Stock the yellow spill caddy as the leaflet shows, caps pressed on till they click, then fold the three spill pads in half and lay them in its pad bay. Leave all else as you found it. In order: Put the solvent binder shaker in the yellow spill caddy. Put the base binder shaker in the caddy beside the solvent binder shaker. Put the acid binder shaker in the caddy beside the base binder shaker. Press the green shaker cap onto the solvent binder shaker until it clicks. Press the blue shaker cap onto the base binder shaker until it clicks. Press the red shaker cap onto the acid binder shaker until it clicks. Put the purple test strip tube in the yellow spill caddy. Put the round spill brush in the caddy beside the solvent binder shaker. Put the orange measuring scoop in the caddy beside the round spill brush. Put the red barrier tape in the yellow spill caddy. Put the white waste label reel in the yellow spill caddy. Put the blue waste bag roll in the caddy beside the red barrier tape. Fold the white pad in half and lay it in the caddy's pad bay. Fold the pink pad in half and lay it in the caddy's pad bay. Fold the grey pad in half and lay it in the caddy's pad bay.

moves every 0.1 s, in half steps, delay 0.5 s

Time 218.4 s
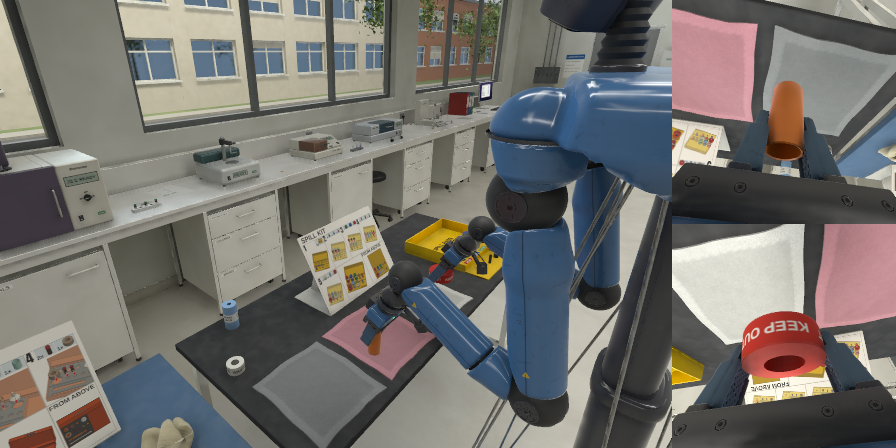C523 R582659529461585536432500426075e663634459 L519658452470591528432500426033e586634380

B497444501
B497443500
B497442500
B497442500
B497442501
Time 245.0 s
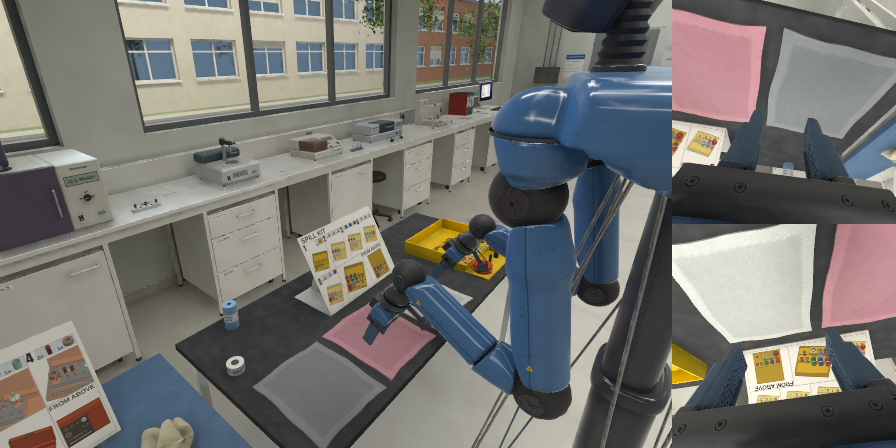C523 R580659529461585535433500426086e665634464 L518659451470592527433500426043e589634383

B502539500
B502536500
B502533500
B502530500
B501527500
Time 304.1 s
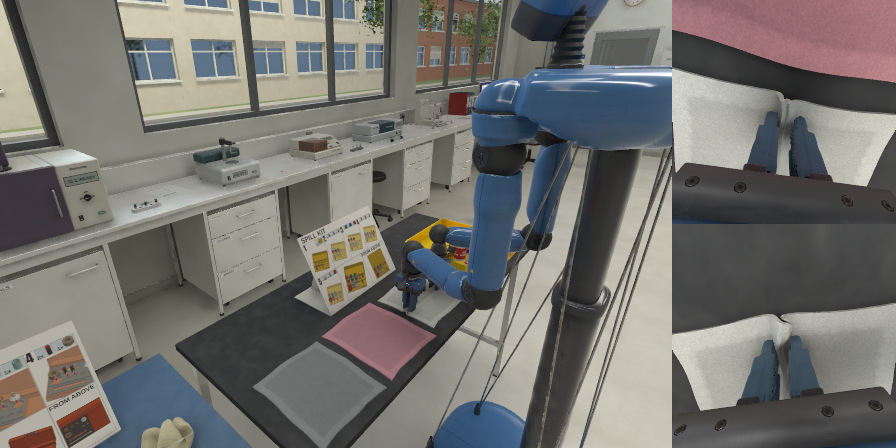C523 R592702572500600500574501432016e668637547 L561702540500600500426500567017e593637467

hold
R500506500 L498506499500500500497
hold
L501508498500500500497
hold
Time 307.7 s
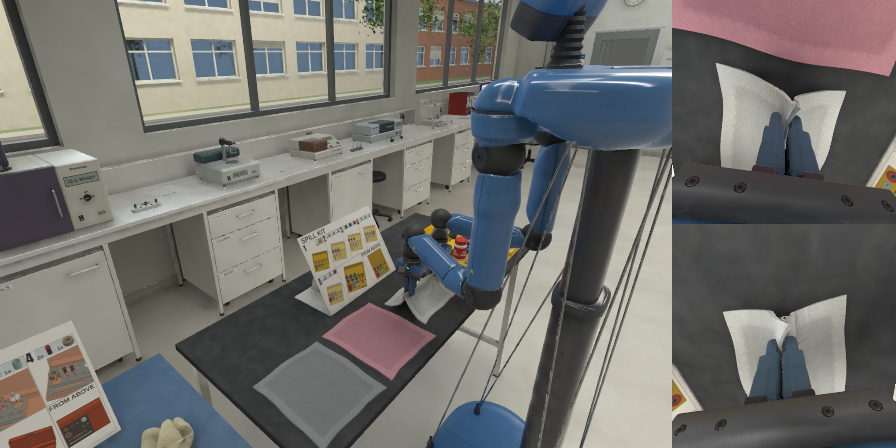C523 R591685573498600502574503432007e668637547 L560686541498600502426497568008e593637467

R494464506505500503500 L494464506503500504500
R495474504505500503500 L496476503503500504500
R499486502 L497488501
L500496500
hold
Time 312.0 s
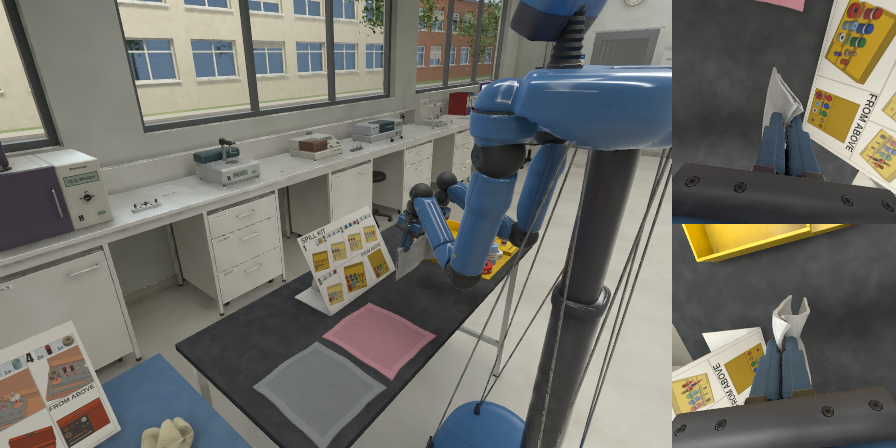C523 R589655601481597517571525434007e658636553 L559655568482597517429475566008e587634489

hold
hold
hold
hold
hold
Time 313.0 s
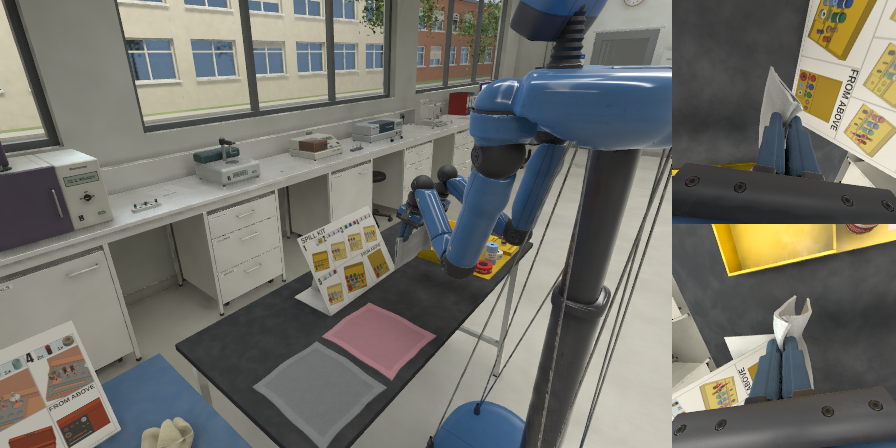C523 R590650611478596520570529435007e655636556 L560650578478596520430471565008e586632497

L505500507 B501459500
B501454500
B501450500
B501447500
B501446500
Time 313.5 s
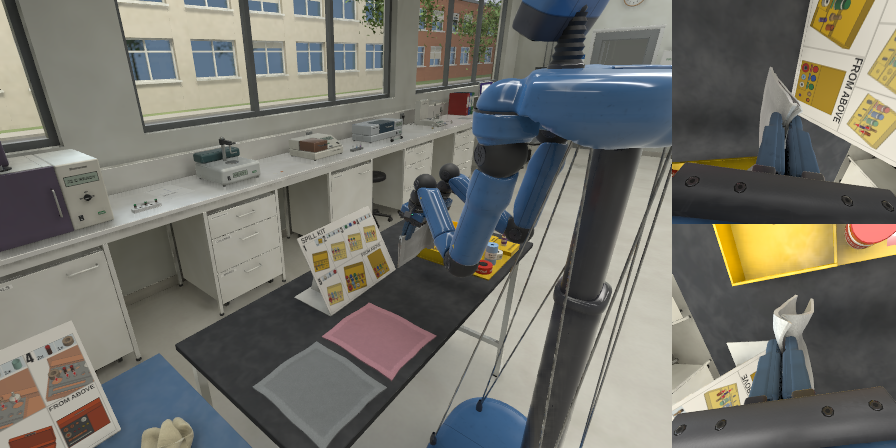C523 R594650616479596520571529436007e661636562 L564650583479596520430471565008e591632503

B501444500
B502444500
B502445500
B501448499
B501452499
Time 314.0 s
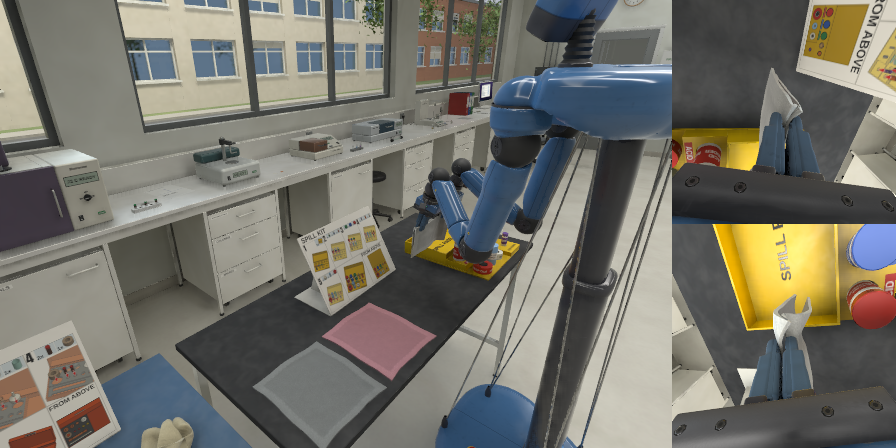C523 R612650636479596520571529435007e678636582 L582650603479596520430471565008e609632523

B501457500
B501463501
B500469500
B500476500
B501483500
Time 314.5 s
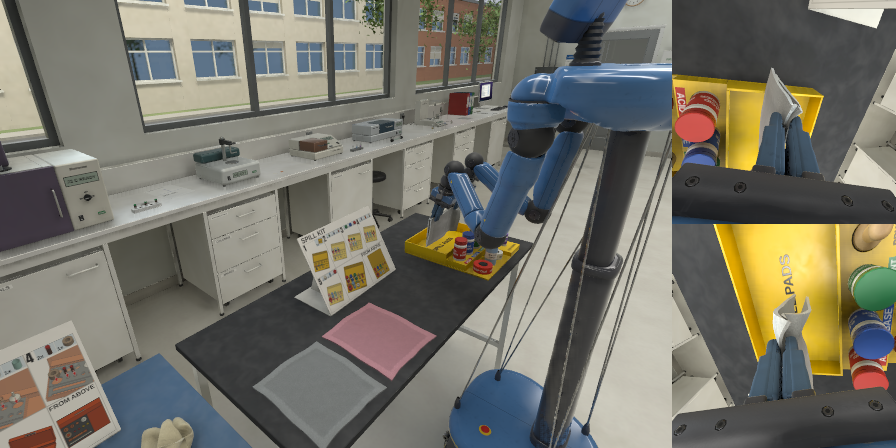C523 R633651660478596520570529435007e698636605 L602650627478596520430471565008e629632546

B501491500
hold
hold
hold
hold
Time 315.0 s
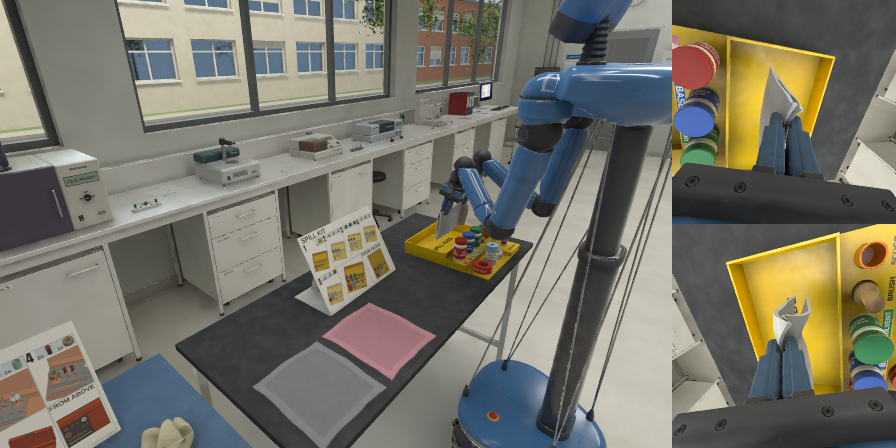C523 R646651674478596520570529435007e711636619 L616650641478596520430471565008e642632560

hold
hold
hold
hold
hold
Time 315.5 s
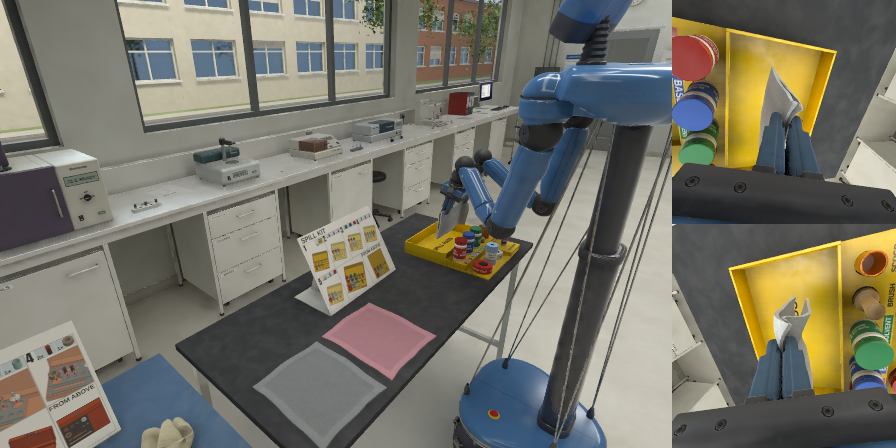C523 R647650675479596520570529435007e712636621 L616650642479596520430471565008e643632562

hold
hold
hold
hold
hold
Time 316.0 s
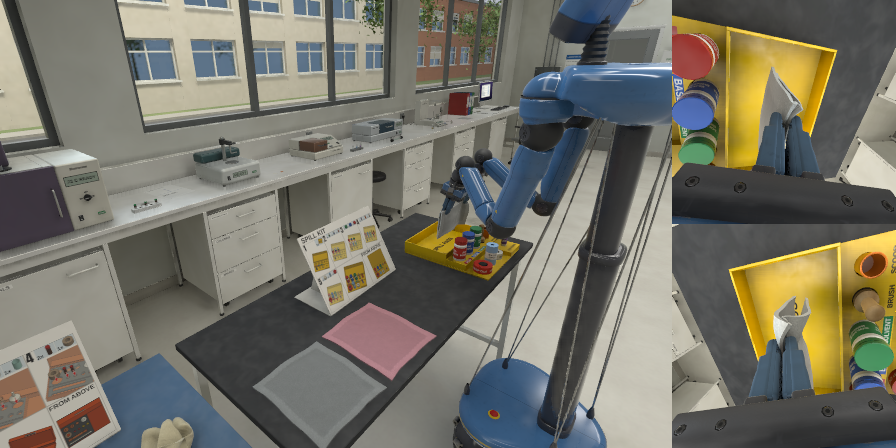C523 R647650676478596520570529435007e713636621 L617650643478596520430471565008e643632562

R504506497498500499500 L502506497498500499500
R506516494497500496500 L506516494497500496500
R509526491496500495500 L509526491496500495500
R513532489496500495500 L513532489496500495500
R515534490494500494500 L514534487494500494500
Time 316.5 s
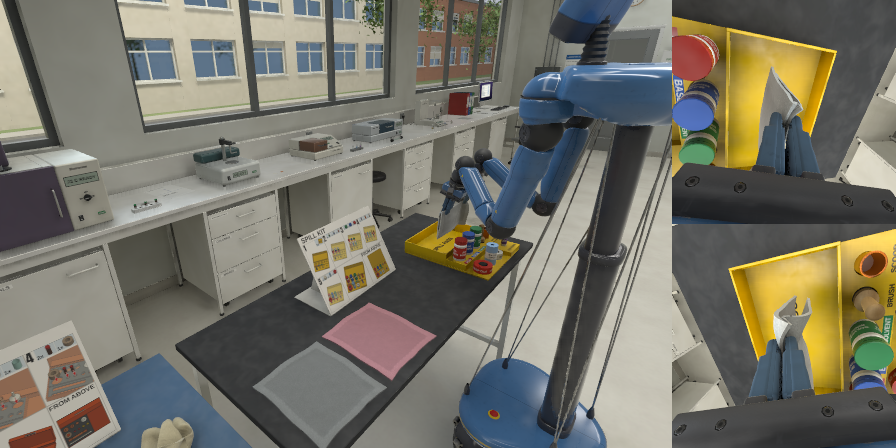C523 R647650676478596520570529435007e713636621 L617650643478596520430471565008e643632562

R513534489495500493500 L514534487494500494500
R513534489495500493500 L513534489495500493500
R513534489494500494500 L513536489495500493500
R509534491492500493500 L509534491495500493500
R504530497493500492500 L504532497492500493500
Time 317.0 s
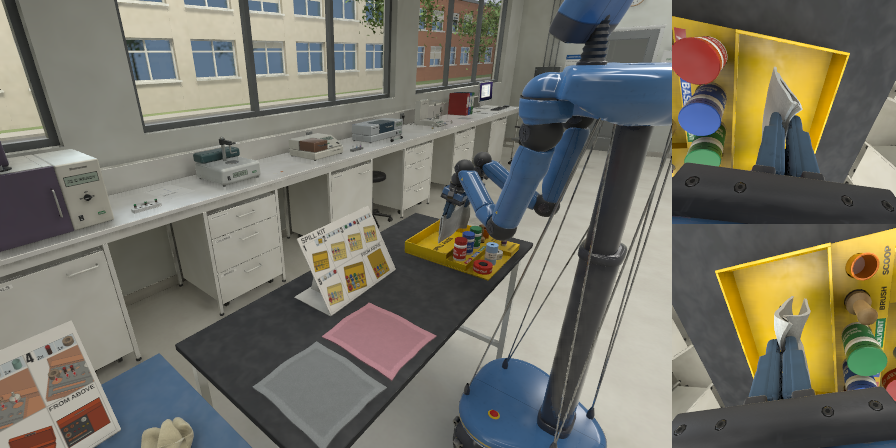C523 R649656674482597517571525434007e715636619 L619656641482597517429475566008e644633560

R494528506495500493500 L494528506492500493500
R486526513494500494500 L486524513494500494500
R481522517494500494500 L481522517494500494500
R480522519494500494500 L479522518495500493500
R479522521496500495500 L479522518497500494500
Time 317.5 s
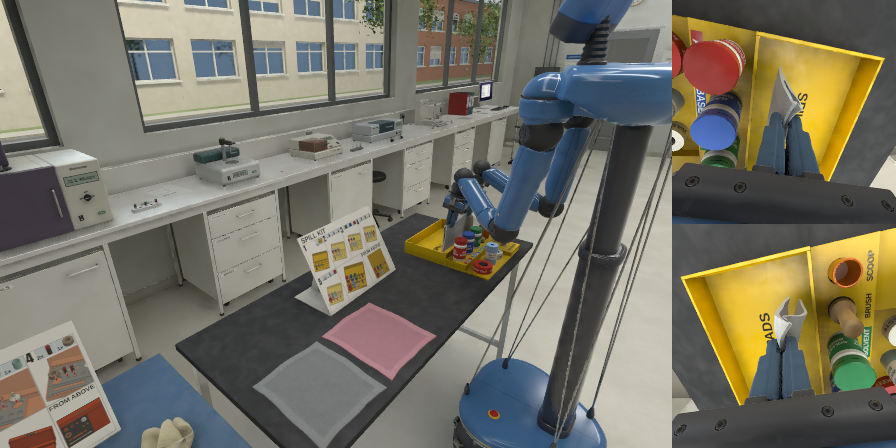C523 R652665671488599511573516433007e717636617 L622665638488599512428483567008e644634557

R480522519496500495500 L479522518496500495500
R481522517496500495500 L480522519496500495500
R480522519496500495500 L480522519496500495500
R479522521496500495500 L479522518
R480522519496500495500 L479522518497500496500
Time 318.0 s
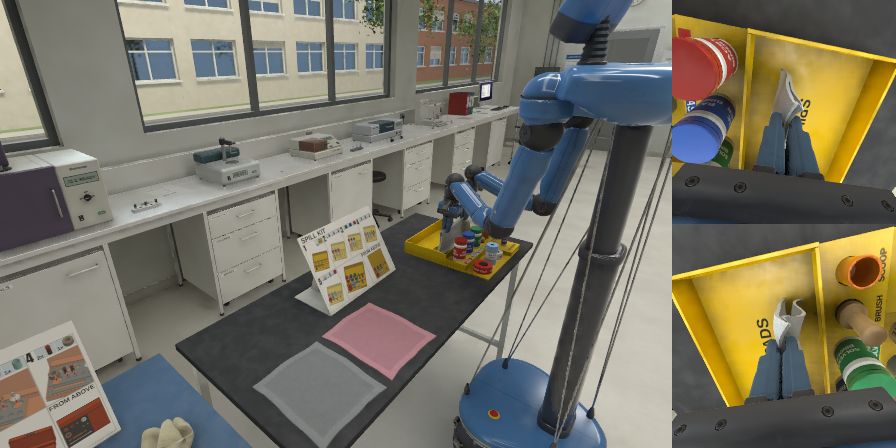C523 R649673675494600505573508433007e711636622 L618673642494600506427492568008e641632563

R480522519497500496500 L481524517496500495500
R480524519497500496500 L481524517496500495500
R482526515496500495500 L481526517496500495500
R482526515496500495500 L482526515496500495500
R481526517497500496500 L482526515495500497500
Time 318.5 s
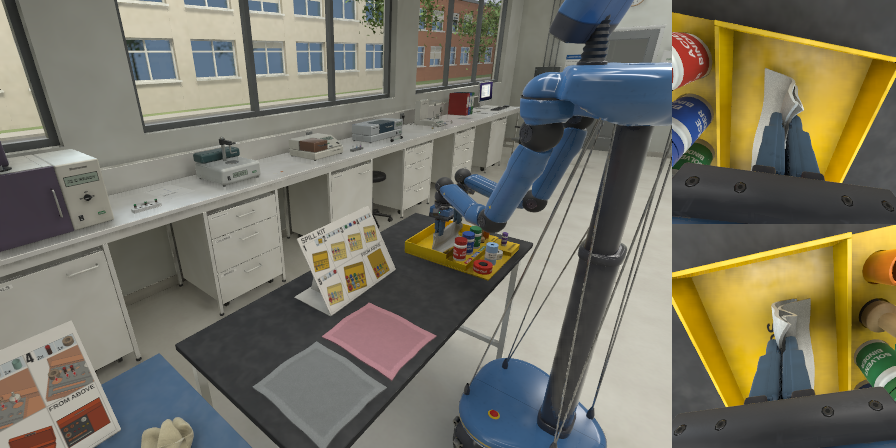C523 R643679680498600501574502432007e704634628 L613679647498600502427497568008e638629570

R483526518497500496500 L481526517497500498500
R485526515496500495500 L482526515497500496500
R485528515496500495500 L485528515496500495500
R485528515497500496500 L485530515496500495500
R486528513497500496500 L486528513497500496500
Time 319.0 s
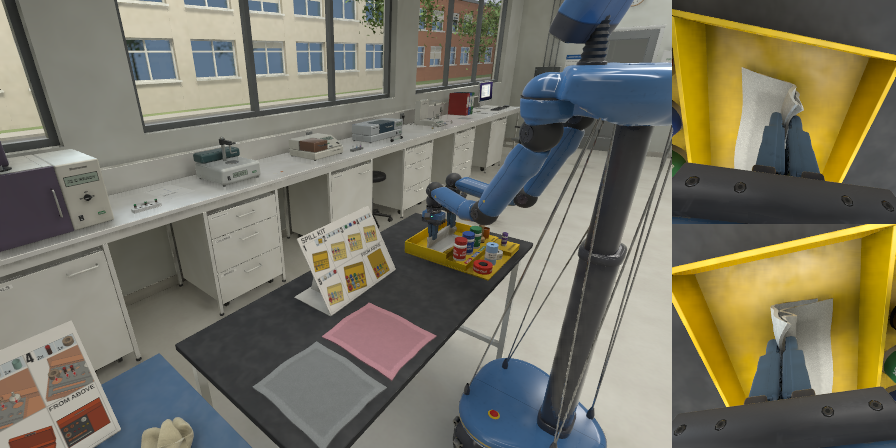C523 R638687685503600498574497432007e697631634 L607687652503600498427503568008e633624578

R488524509 L488524509
R492516507498500499500 L492516507498500499500
R498508503 L496508503
hold
hold
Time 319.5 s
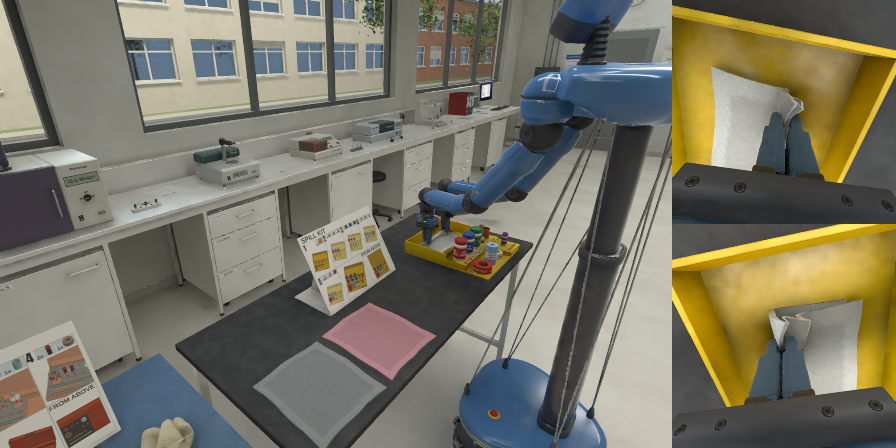C523 R633694689506600495573492433007e690626641 L603695656506600494427508568008e628616588

hold
R497496501500500500515 L499500497498500499514
R498490499 L500494496
R500492500 L500496496
hold
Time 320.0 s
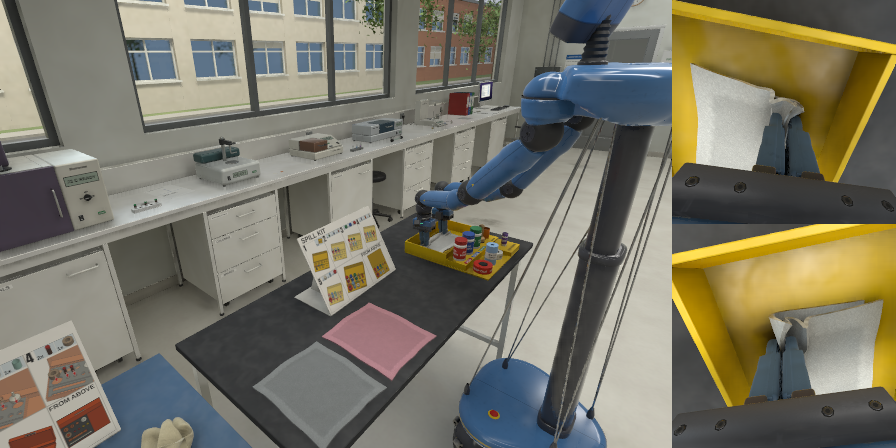C523 R631698691507599493573490433007e686623644 L601698658507600494427510567007e625611593

L501498498
hold
hold
hold
hold
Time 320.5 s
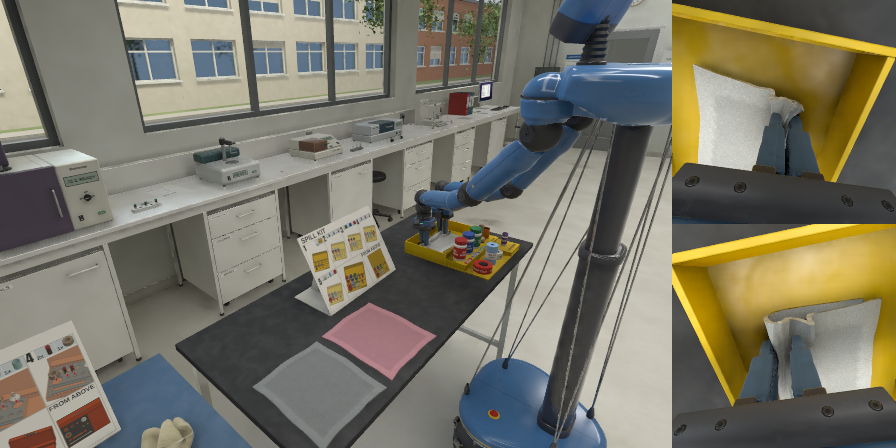C523 R631697691507600493573490433022e686624644 L601697658508599493427510567008e625612592

hold
L502500501
hold
hold
hold
L497500501502500501500
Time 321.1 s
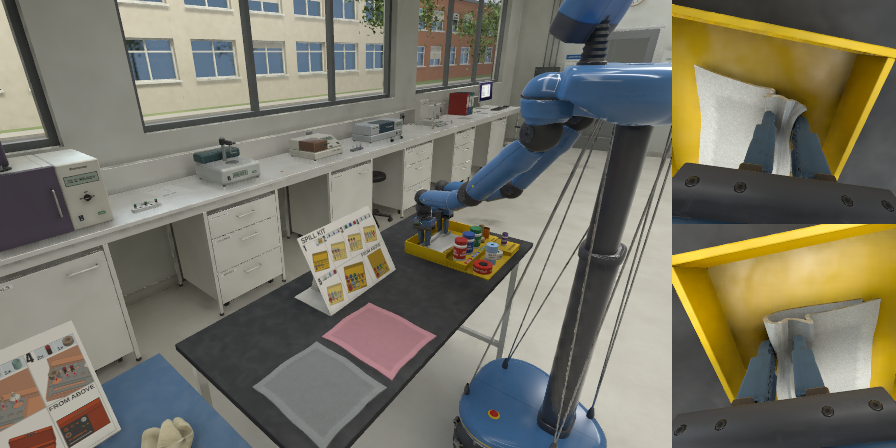C523 R631697691507599493573490433022e686624644 L601697658508599493427510567022e625612592

R497500501502500501500
R495500504504500505500 L496500503503500504500
R495500504504500505500 L495500504506500506500
R497500505504500505500 L495500504506500506500
R495498504506500506500 L495498504505500507500
R495500504506500506500 L495500504505500507500
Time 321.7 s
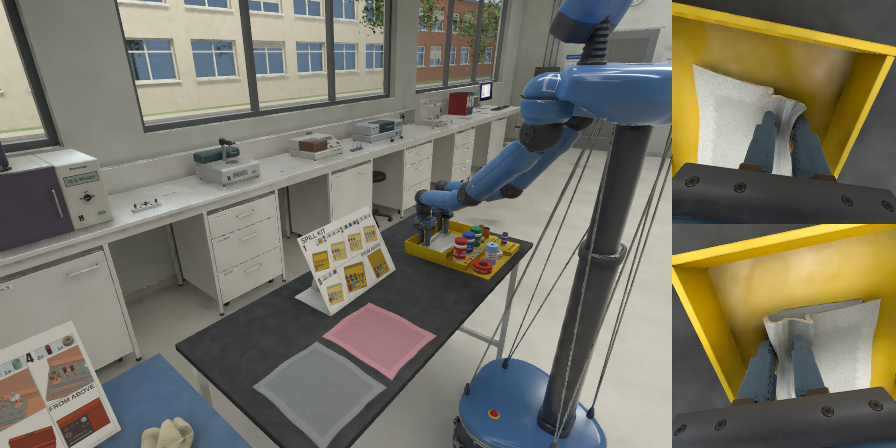C523 R631697691507600493573490433022e686624644 L601697658507600494427510567022e625611592

R495500504506500506500 L495502504504500505500
R495500504504500505500 L495500504504500505500
R495500504504500505500 L494500503506500506500
R494498506506500506500 L495500504506500506500
R495498504506500506500 L495498504506500506500
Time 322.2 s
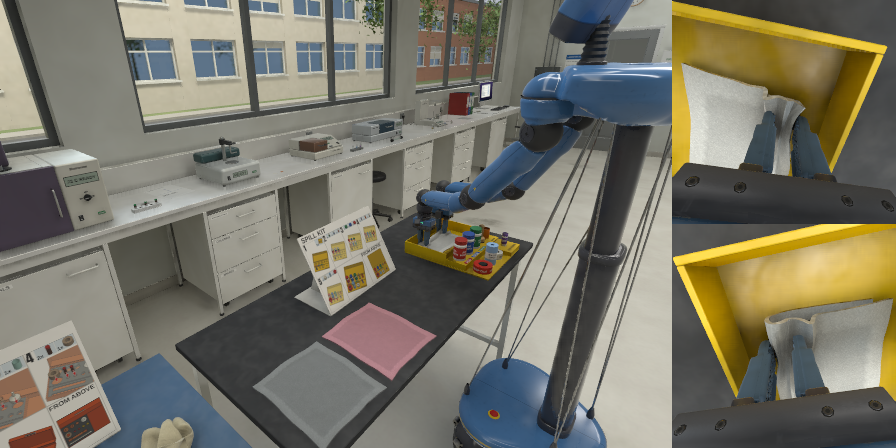C523 R630697692502600498574497432022e688625642 L599697659502600498426503568021e626614590

R496500503504500505500 L495498504504500505500
R497498501503500504500 L496498503503500504500
R497488501 L499488502
R499474502 L500474500
R503460499 L501458498
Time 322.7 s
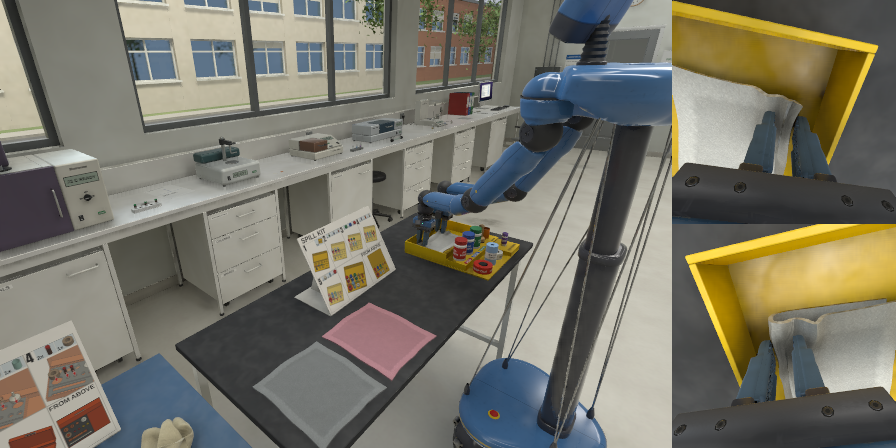C523 R628697694497600503574504432022e690626641 L598697661497600503426496568021e628616587

R505450496 L505448496
R511448488502500501500 L513450489
R520452481 L520454481501500503500
R524456477501500503500 L524454477503500504500
R527456476503500504500 L528456474503500504500
